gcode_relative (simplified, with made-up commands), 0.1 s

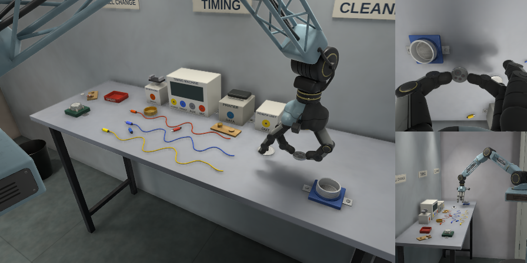R 761 -365 81, 0 0 -100, -11 99 0, 31, tips 0 -31 158, 30 100 174, 0 23 160, -30 100 173. Camera 83 -614 578, 62 59 -52, 67 -74 -5

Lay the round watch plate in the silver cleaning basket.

G91 G1 X-5.8 Y-22.2 Z-1.0 A0.2 B0.1 C-1.4 S15.7
